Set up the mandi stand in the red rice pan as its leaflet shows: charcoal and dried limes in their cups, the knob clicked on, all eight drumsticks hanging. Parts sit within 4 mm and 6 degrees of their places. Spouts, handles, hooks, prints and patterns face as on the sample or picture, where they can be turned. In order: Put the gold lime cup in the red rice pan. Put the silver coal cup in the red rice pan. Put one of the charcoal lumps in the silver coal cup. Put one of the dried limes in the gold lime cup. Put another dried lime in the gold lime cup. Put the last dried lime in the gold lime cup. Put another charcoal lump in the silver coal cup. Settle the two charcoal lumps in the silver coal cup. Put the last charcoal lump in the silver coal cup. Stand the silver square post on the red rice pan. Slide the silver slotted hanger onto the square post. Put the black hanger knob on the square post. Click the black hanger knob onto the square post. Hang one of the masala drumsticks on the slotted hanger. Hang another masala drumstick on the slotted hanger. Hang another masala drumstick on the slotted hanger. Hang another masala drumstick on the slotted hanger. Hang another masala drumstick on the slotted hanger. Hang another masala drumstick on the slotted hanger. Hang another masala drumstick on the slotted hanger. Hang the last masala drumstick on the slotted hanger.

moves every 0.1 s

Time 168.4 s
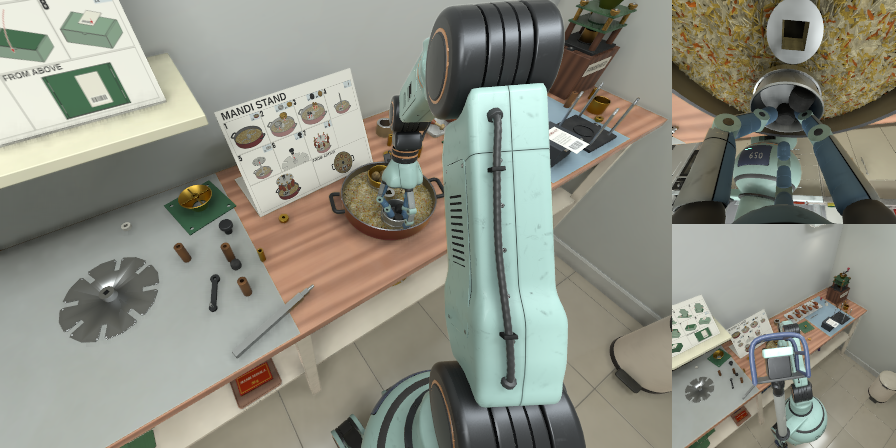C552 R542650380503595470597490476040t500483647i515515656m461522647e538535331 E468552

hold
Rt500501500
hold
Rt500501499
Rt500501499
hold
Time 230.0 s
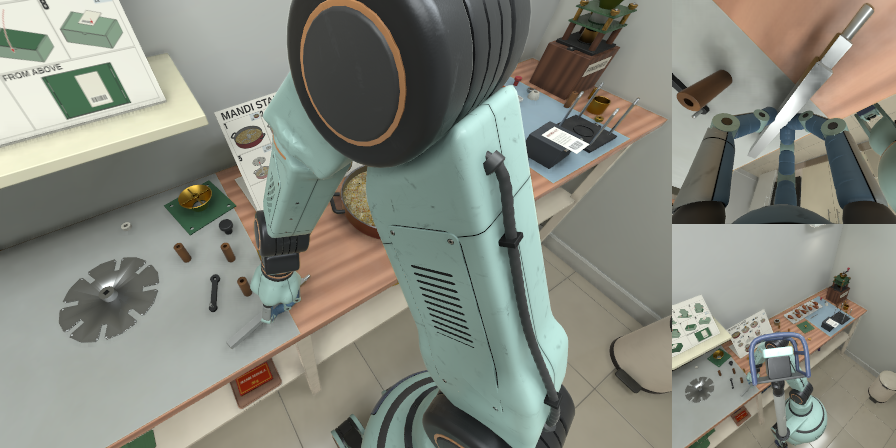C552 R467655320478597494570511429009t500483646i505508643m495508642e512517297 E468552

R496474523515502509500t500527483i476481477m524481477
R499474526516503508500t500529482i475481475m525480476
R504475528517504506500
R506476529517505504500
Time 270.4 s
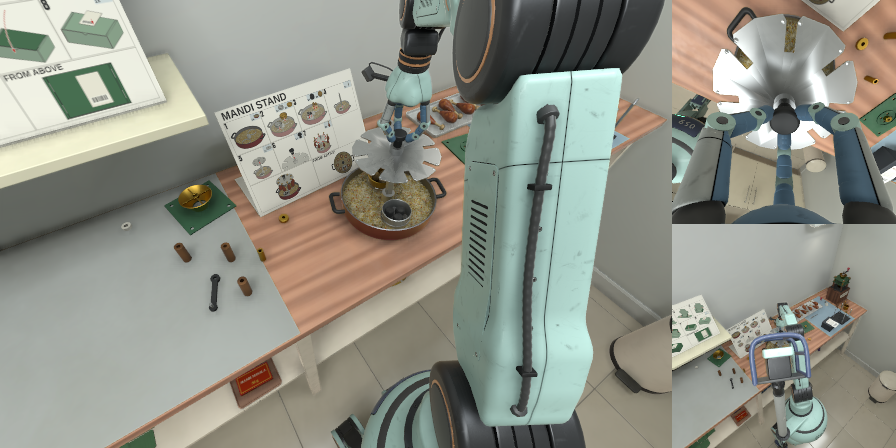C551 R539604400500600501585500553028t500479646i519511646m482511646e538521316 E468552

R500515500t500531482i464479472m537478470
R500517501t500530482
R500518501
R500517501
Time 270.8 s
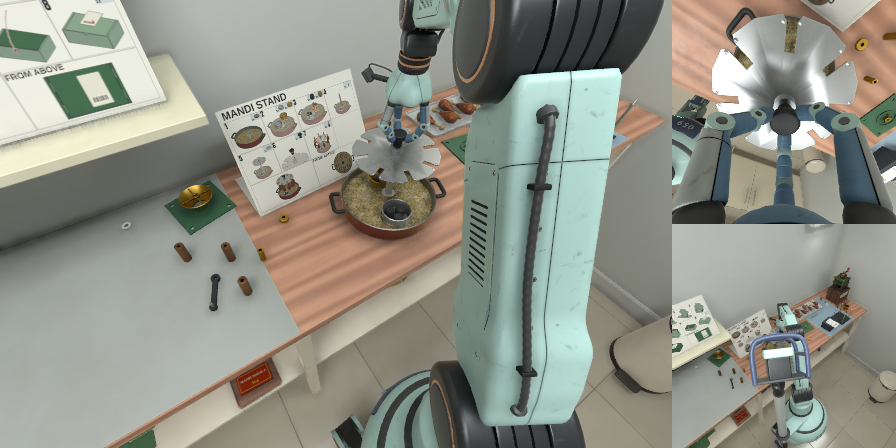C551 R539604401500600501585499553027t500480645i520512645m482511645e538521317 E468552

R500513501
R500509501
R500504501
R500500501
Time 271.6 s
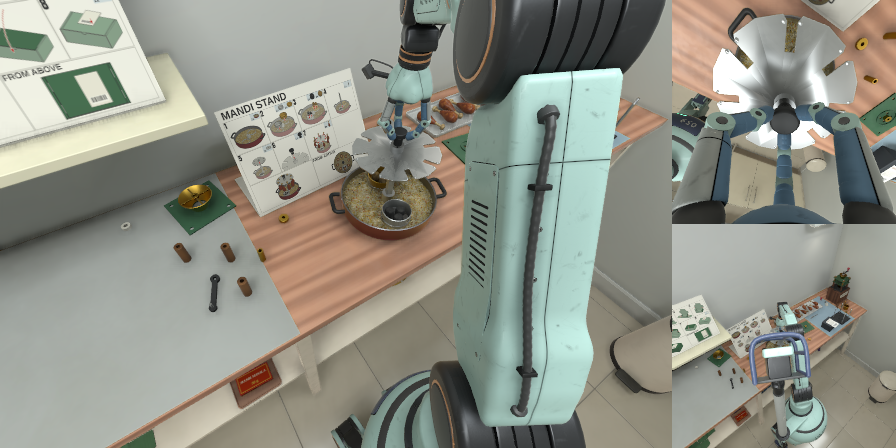C552 R539602400500600500585500553027t500479645i519511646m482511646e538521315 E468552

hold
hold
R500501499
R500503499
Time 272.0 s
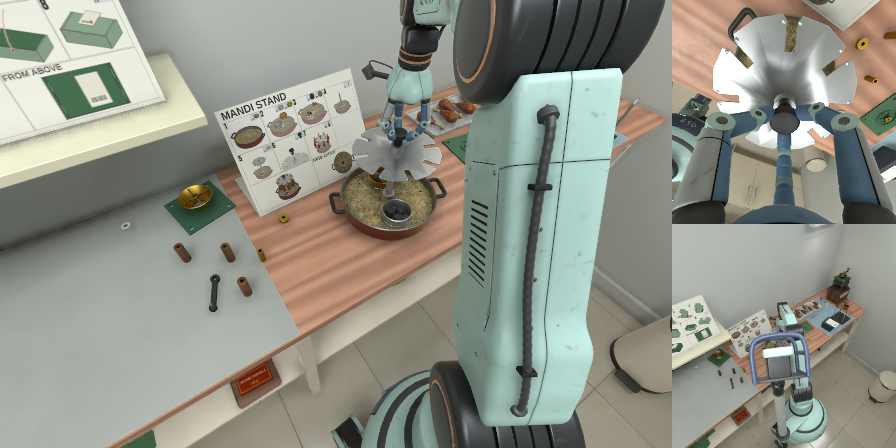C552 R539603400500600500585500552027t500479645i519511645m482511646e538521315 E468552

R500503500
R500502500
Rt500528484i466480475m535479473
Rt500523489i472484483m529483481
Rt500522489i473484483m528483482
Rt500525487i470482480m532482478
Rt500521490i475485485m526485484
Rt500507497i491495496m510494496
Rt500499500i501501500m499500500
Rt500497500i503502500m497502500
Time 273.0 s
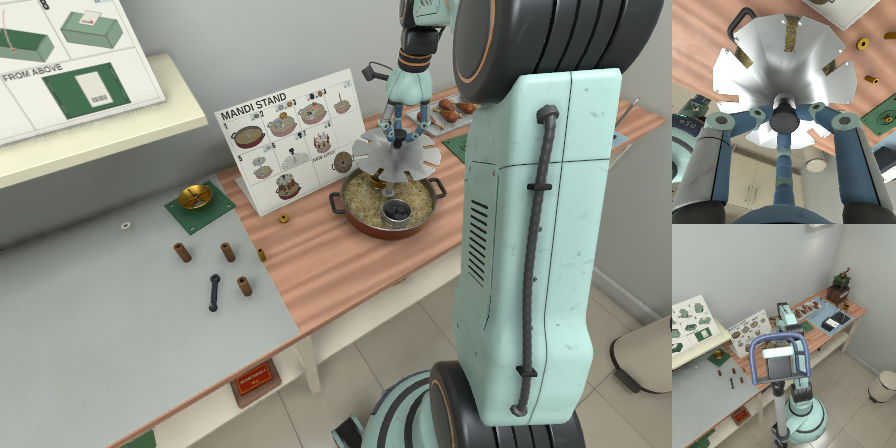C552 R539603400500600500585500552030t500478646i521512646m481511647e538521316 E468552

Rt500495500i504502500m496502500
Rt500493500i506503500m493504500
Rt500494500i504503500
Ri502501500m496502500
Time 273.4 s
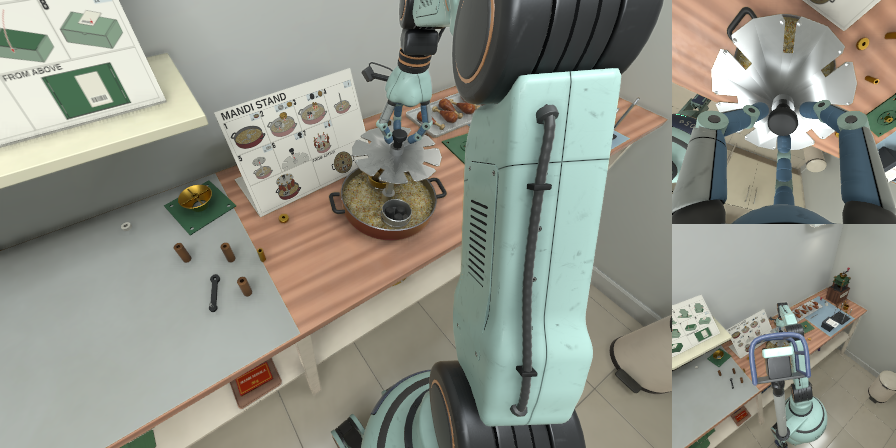C552 R539604400500600500585500553043t500471646i526515646m475515647e538521316 E468552

hold
Rt500500501i500500501
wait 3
R500497500t500494500i505503500m495503500
R500493500t500491500i507504500m493504500
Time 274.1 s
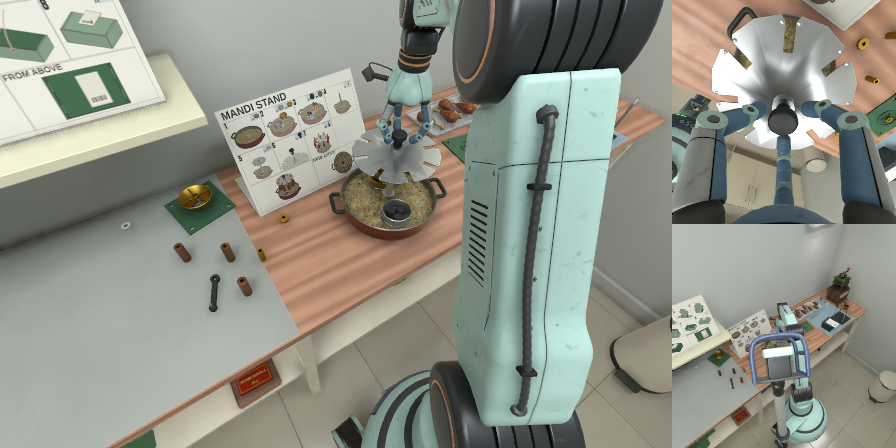C552 R539603400500600500585500553048t500468647i527516647m472516647e538521316 E468552

R500488500
R500485500
R500483500
R500484500
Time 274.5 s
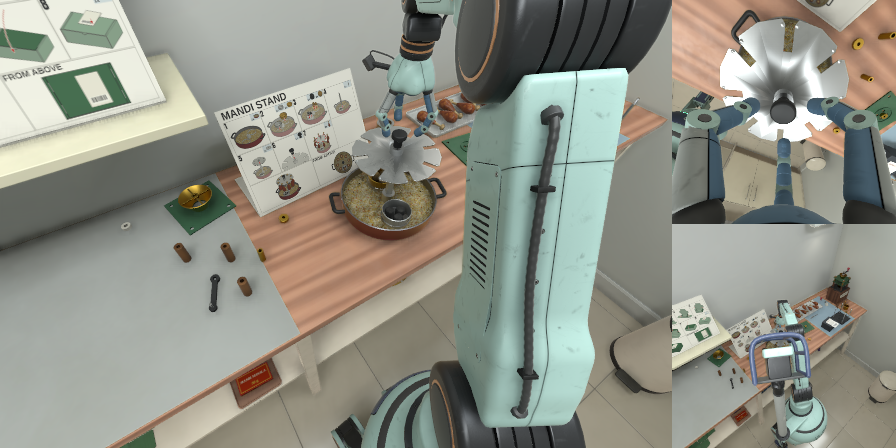C552 R539597400500600500585500552062t500461647i533519647m467519647e539520314 E468552

R500488500
R500493500
hold
R500499500
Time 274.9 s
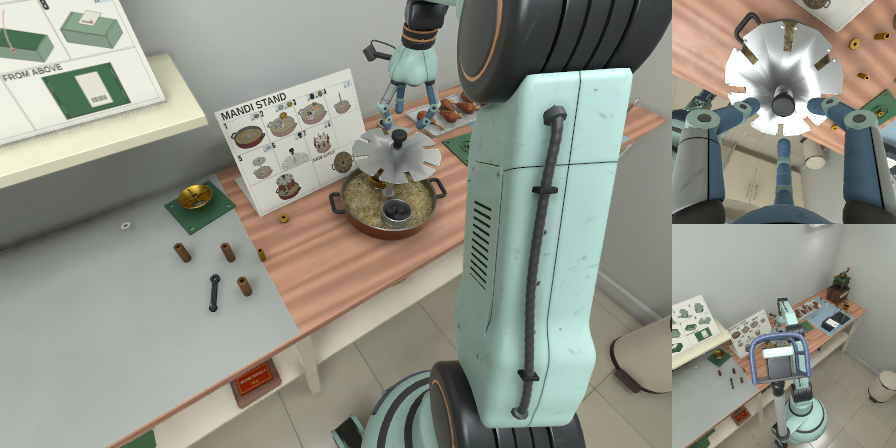C552 R539593400500600500585500552062t500461647i533519647m466519647e539520314 E468552

hold
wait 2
B500499500
B500496500
B501493500
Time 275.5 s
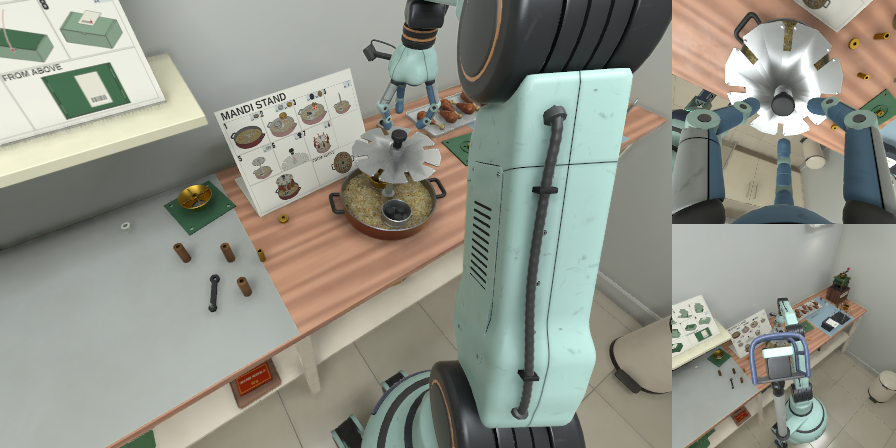C551 R539593400500600500585500552062t500461647i533519647m466519647e539520314 E468552

B501491500
B501489500
B502487500
R500500500 B502484500
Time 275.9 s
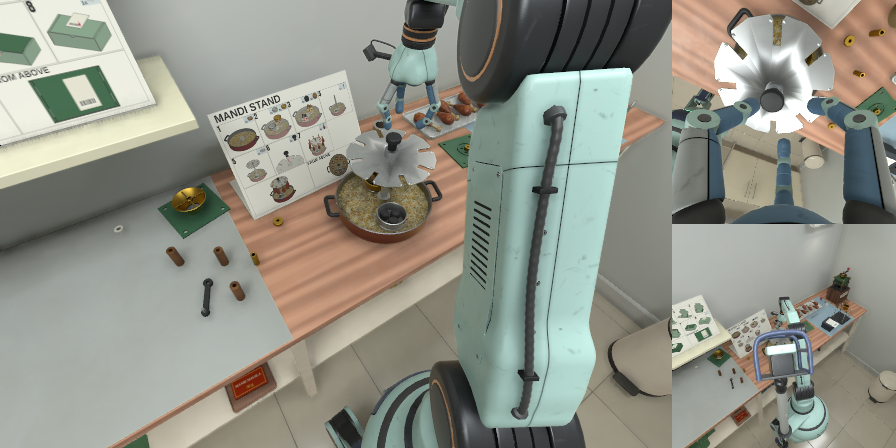C551 R539593400500600500585500552062t500461647i533519647m466519647e539520314 E468552

B502482500
B502480499
B503478499
B503475500
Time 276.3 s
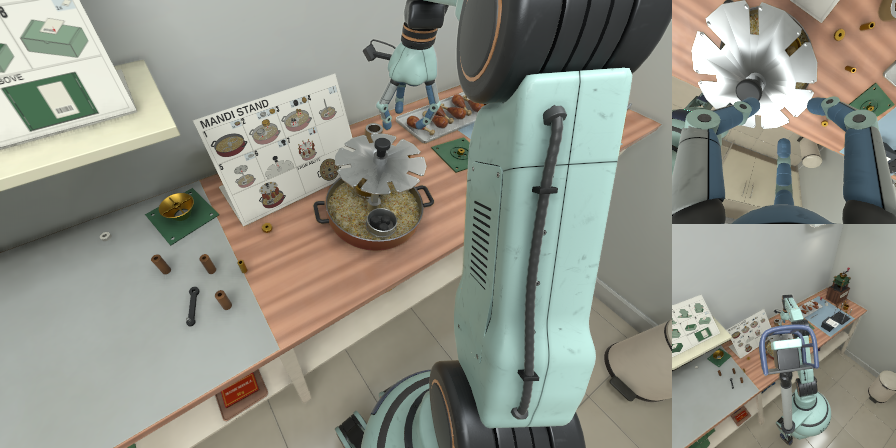C551 R539593400500600500585500552062t500461647i533519647m466519647e539520314 E468552

B503473500
B503471500
B504470499
B504469499
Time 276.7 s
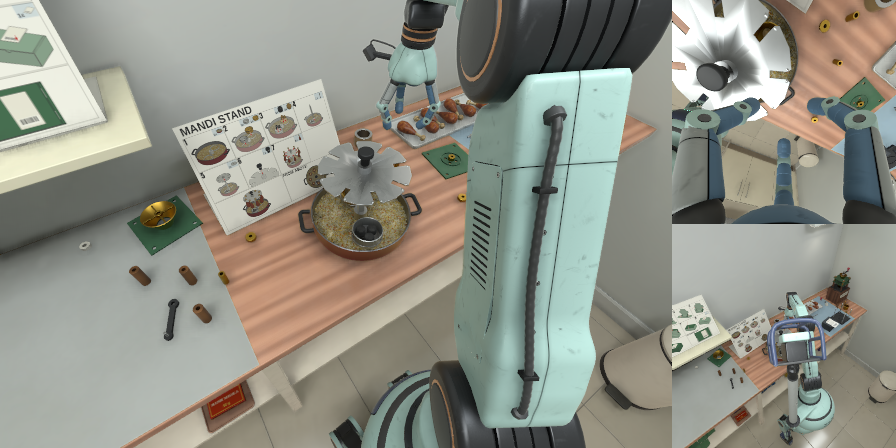C552 R539593400500600500585500552062t500461647i533519647m466519647e538520314 E468552

B504467500
B504466500
B504464500
B504464499
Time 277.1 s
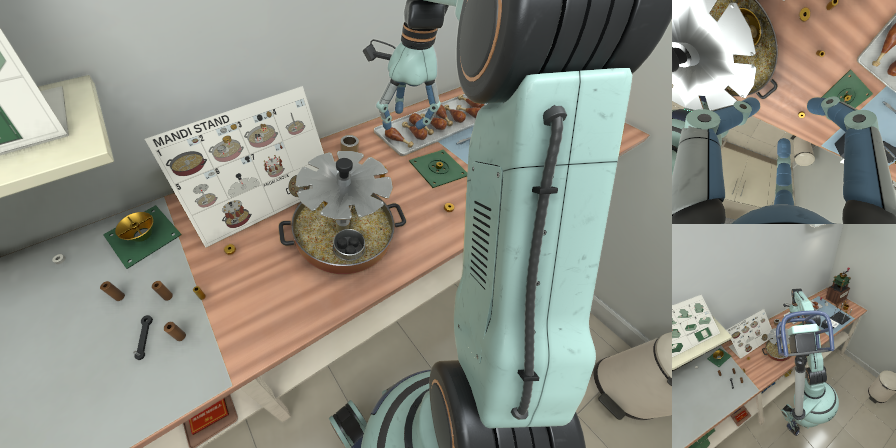C552 R539593400500600500585500552062t500461647i533519647m466519647e539520314 E468552

B504463499
B504462500
B505461500
B505461499
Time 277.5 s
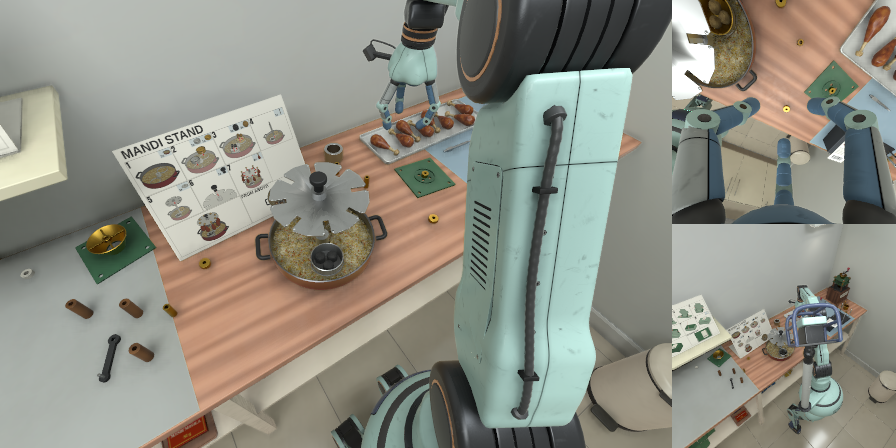C552 R539593400500600500585500552062t500461647i533519647m466519647e538520314 E468552

B504461499
B504460500
B505461500
B505461499
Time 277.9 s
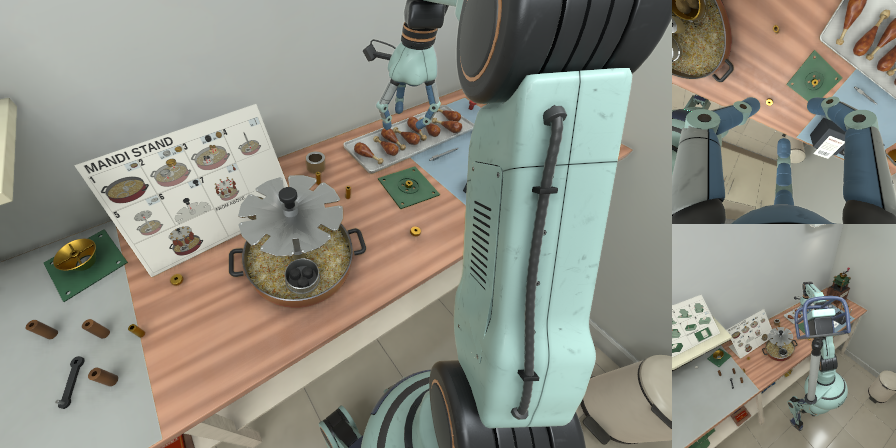C552 R538593400500600500585500552062t500461647i533519647m466519647e538520314 E468552

B505461499
B504462500
B504463500
B504463500
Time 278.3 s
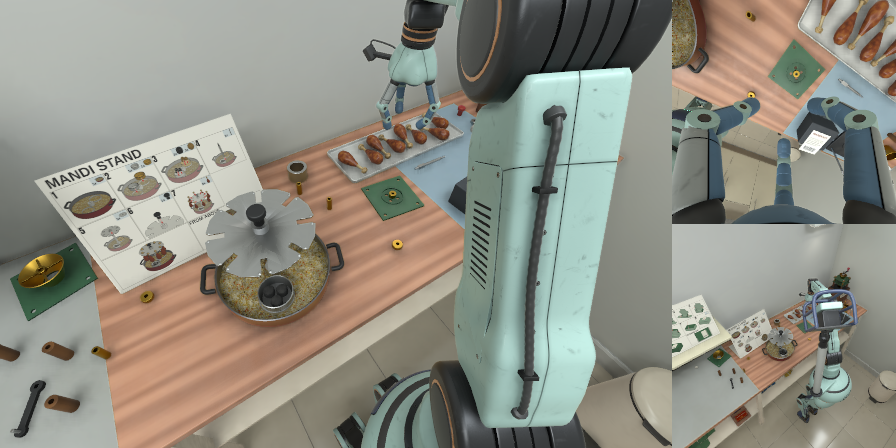C552 R539593400500600500585500552062t500461647i533519647m466519647e539520314 E468552

B504464499
B504466499
B504467500
B504469500
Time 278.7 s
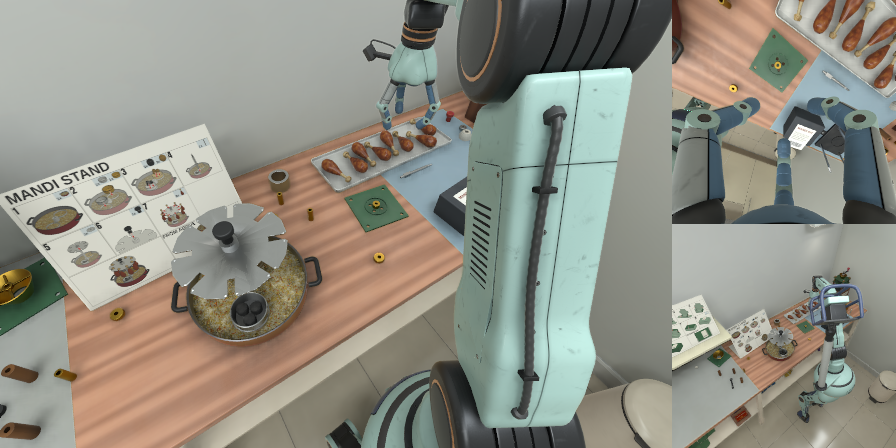C552 R539593400500600500585500552062t500461647i533519647m466519647e538520314 E468552

B503470500
B503472499
B503474499
B503476500
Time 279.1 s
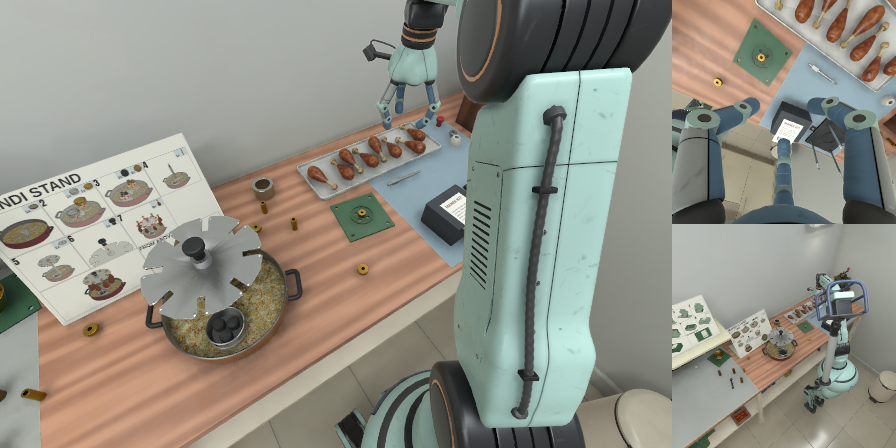C552 R538593400500600500585500552062t500461647i533519647m466519647e538520314 E468552

R499500500 B503478500
B503480500
B502482500
B501484500
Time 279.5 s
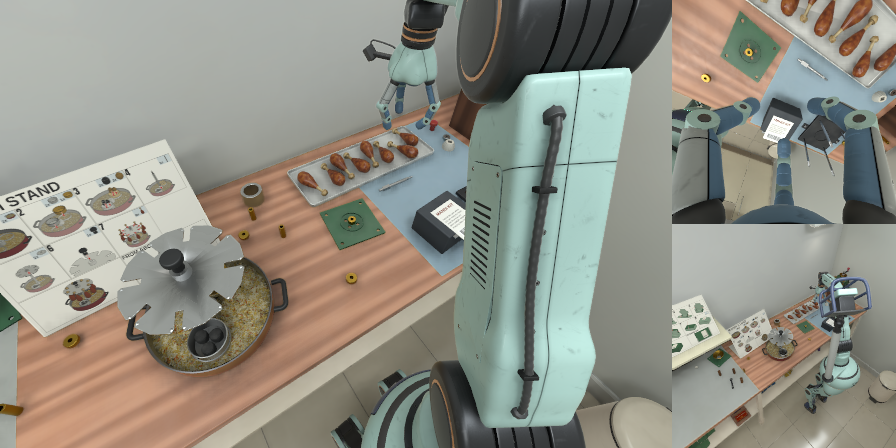C552 R539593400500600500585500552062t500461647i533519647m466519647e539520314 E468552

B501486500
B502489500
B501492500
B501494499
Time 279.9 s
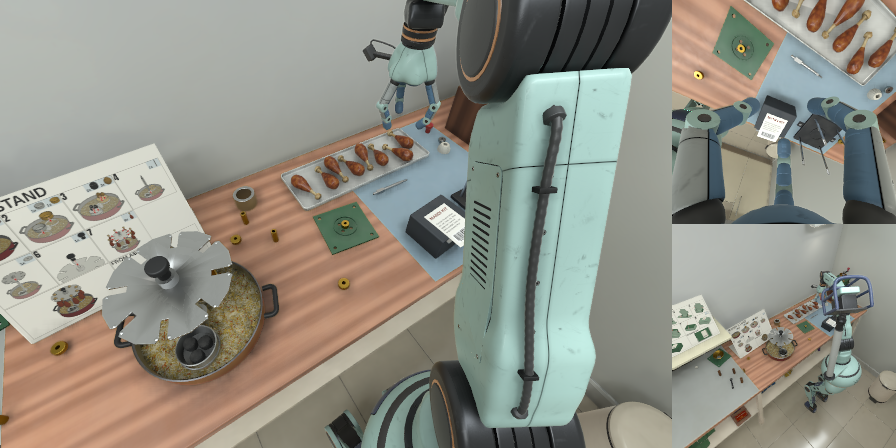C552 R539593400500600500585500552062t500461647i533519647m466519647e538520314 E468552

B500496500
hold
hold
hold
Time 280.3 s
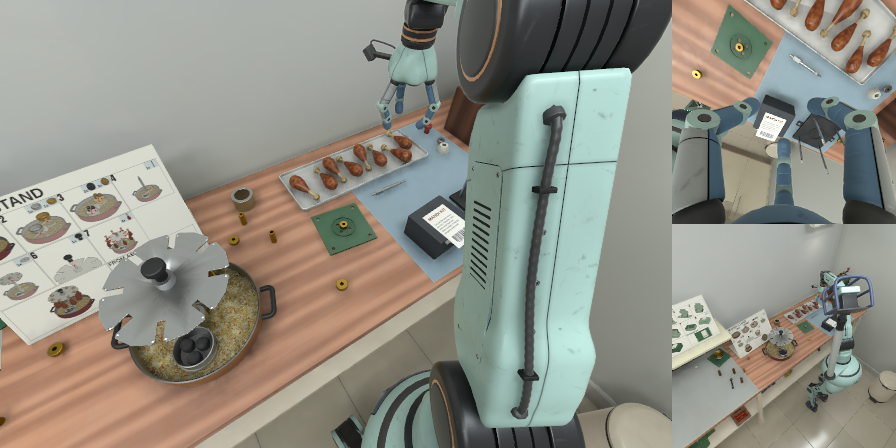C552 R539593400500600500585500552062t500461647i533519647m466519647e538520314 E468552

hold
hold
R504511510501501499500
R508522521502502497500
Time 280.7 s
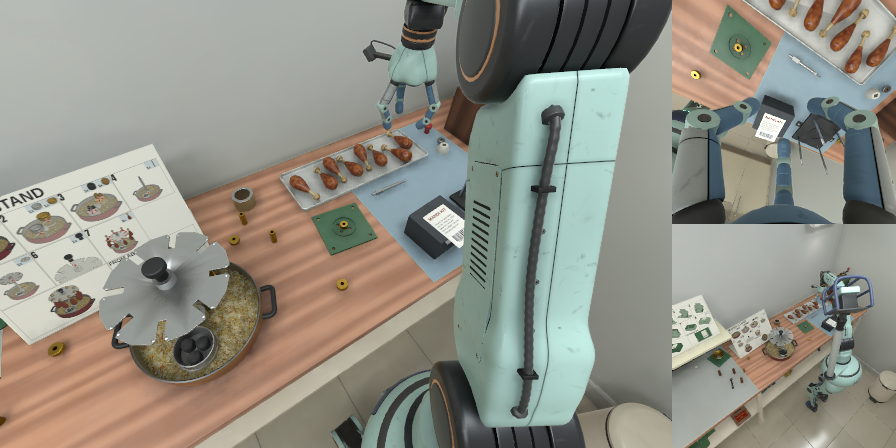C552 R539594401500600500585500552062t500461647i533519647m466519647e539521316 E468552

R511529529503503496500
R512532533504504496500
R513534535504504496500
R513534534504504495500
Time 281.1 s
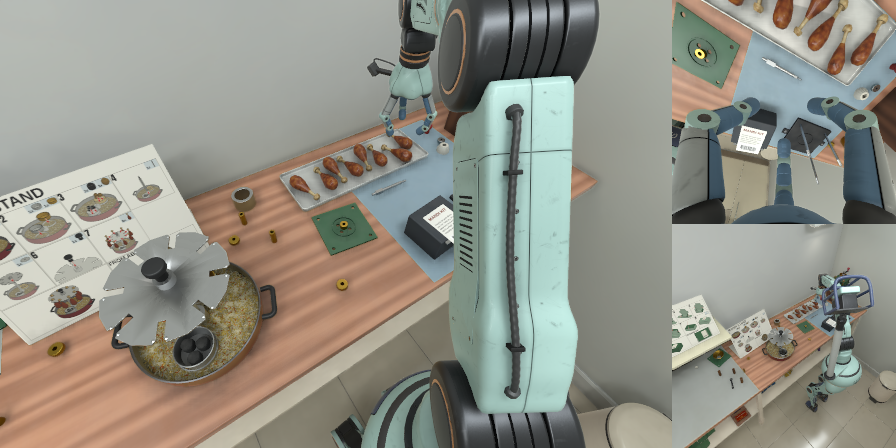C552 R545609416507600504588492547062t500461647i533519647m466519647e539531327 E468552

R514536533505504495500
R514537533505504495500
R514536532505504496500
R513536531505504496500
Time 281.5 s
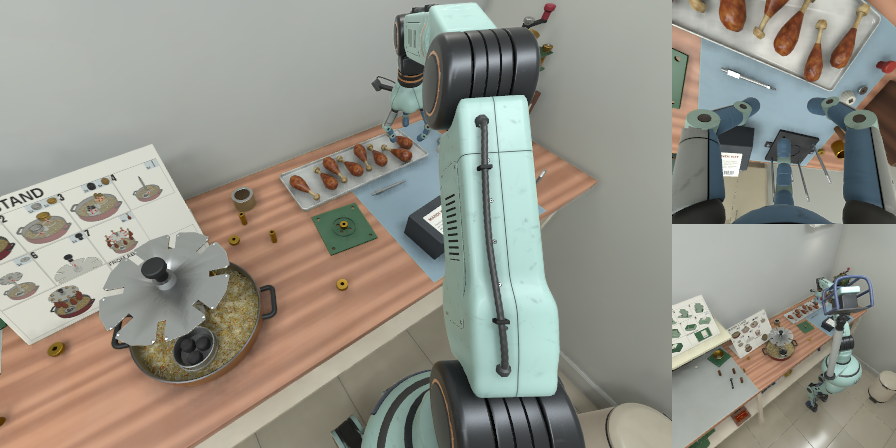C552 R551624430514599510590483541062t500461647i533519647m466519647e541545339 E468552

R513534529505504495500
R512531528506503495500
R510527523505502496500
R509524519504502497500
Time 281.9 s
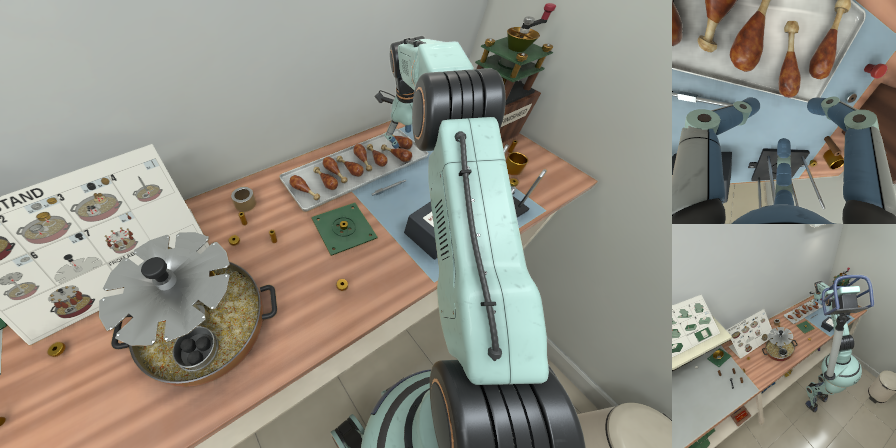C552 R557638442521597515590475535062t500461647i533519647m466519647e542560348 E468552

R507520514503502498500
R506517510
R504513506502501499500
R502509503
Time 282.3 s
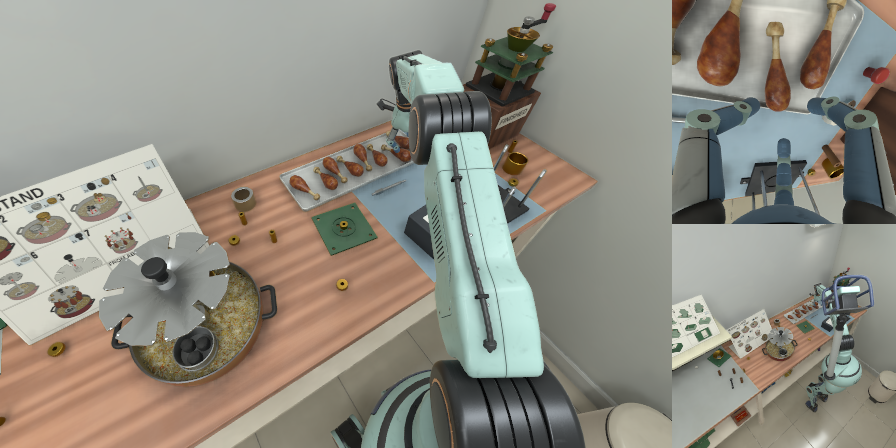C552 R559646447523596518590472532062t500461647i533519647m466519647e542568351 E468552

R501504501
hold
hold
hold
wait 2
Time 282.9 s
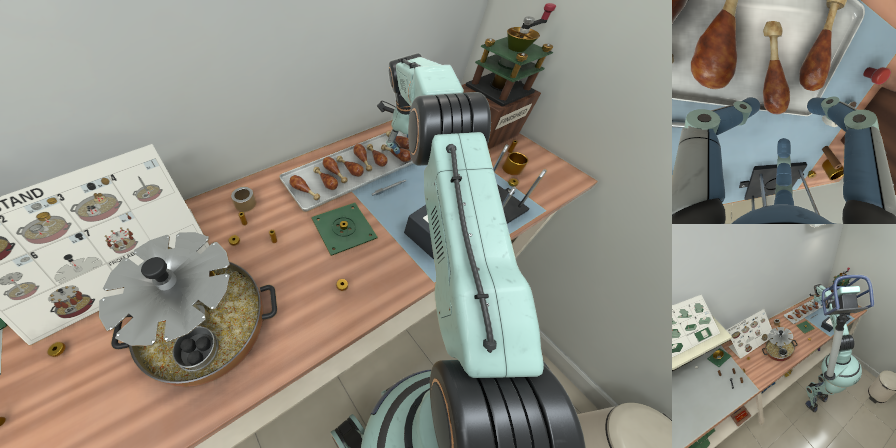C552 R560647447524595518590471532062t500461647i533519647m466519647e542568351 E468552

hold
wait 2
R497503500500497500500t500503499i496498499m503498499
R494507499499495500500t500510497i487493496m512493497
R495511500t500505499i494497499m505497499
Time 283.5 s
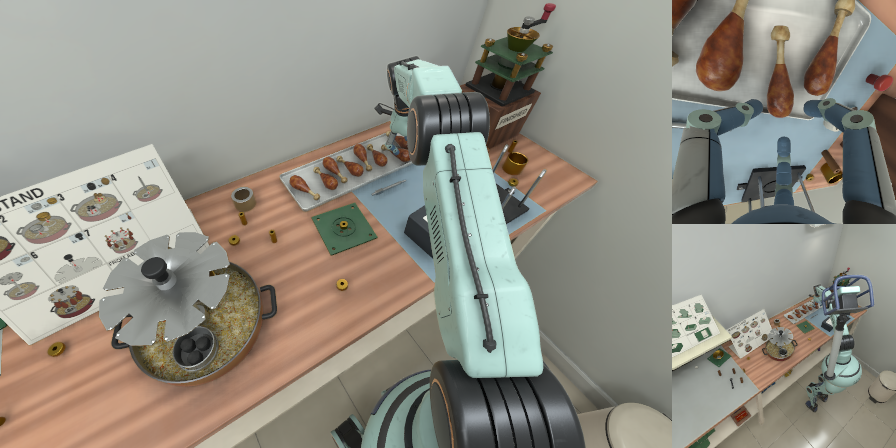C552 R558649447523596518589472536048t500467645i526516645m472516645e542568351 E468552

R499515502500498500500t500511497i487492496m513492496
R502518503t500497502i506503502m496503502
R503517503
R503513503t500494502
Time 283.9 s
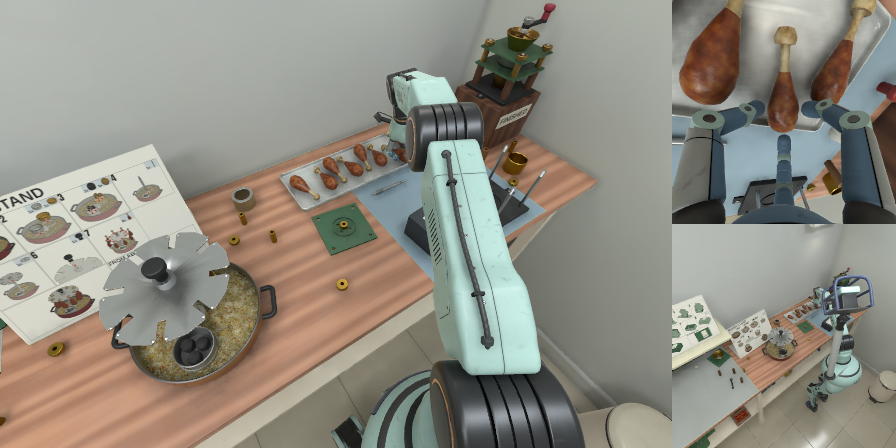C552 R559656448523596519589472537051t500466647i529516646m472517646e542573352 E468552

R502509502i504502501
R501505501
Rm499500500
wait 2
Rt500505500i495497500m505497500
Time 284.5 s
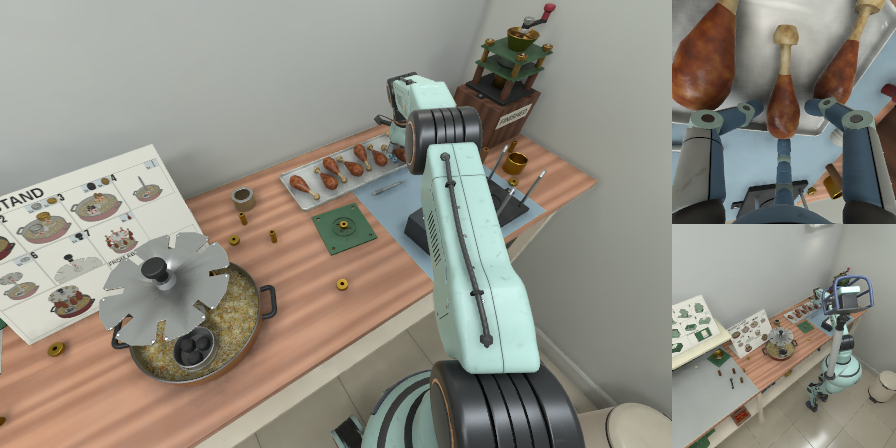C552 R559658449523596519588472537055t500465647i531517647m469518647e543575353 E468552

hold
Rt500505500
R500501500t500505500i495497500m505497500
Rt500505500i495497500m505497500
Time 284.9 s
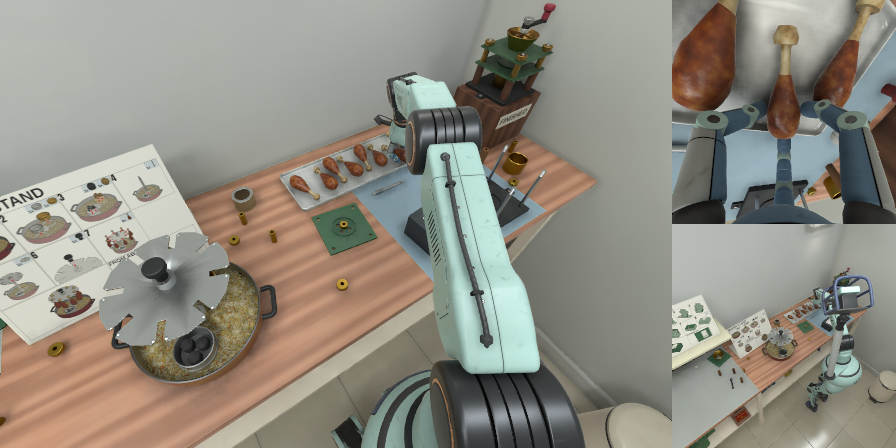C552 R559658449523596519588472537043t500471647i526515647m474515647e543575353 E468552

Rt500505500i495497500m501500500
R500501500t500503499i496497498m505497498
Rt500506497i492495496m509495496
Rt500506497i491494496m510494496
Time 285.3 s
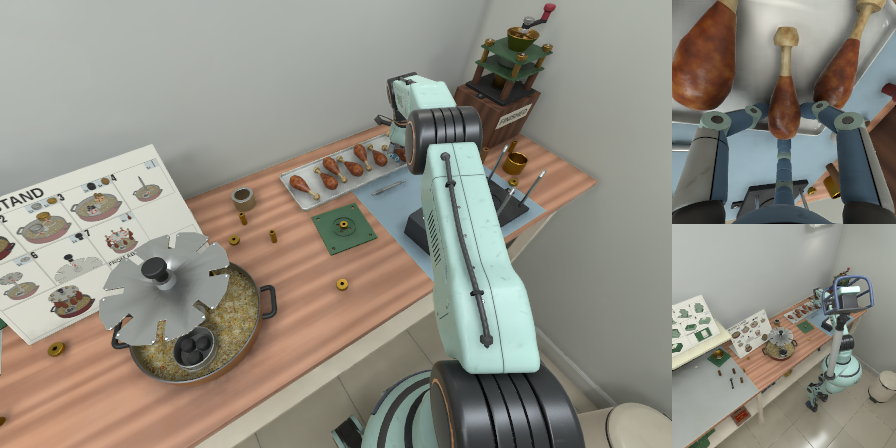C552 R559658449523595519588471537040t500473647i523514647m475515647e543575353 E468552

Rt500507497i491494496m510493496
R499501501t500508498i490493496m511493496
Rt500508497i489493495m512493495
Rt500509497i488492495m514492495
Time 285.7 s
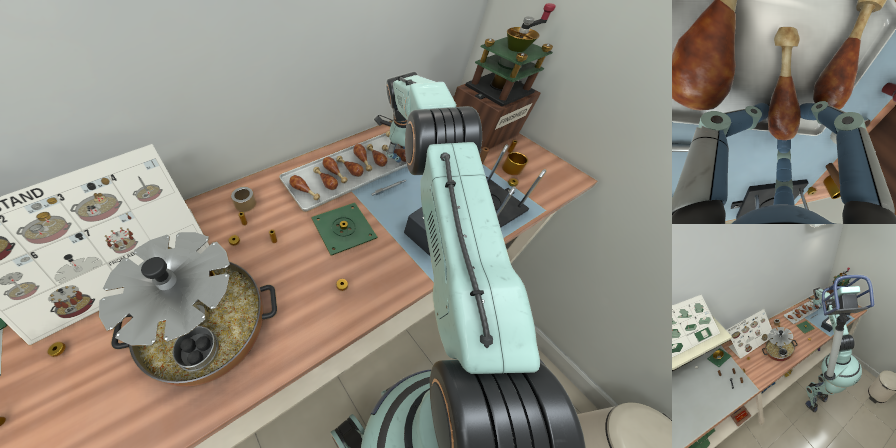C552 R559658449523595519588471537038t500474646i522514646m476514646e543575353 E468552

Rt500510496i487491494m515491494
hold
Rt500511496i486490493m517490493
R499502501t500512495i485489492m518490492
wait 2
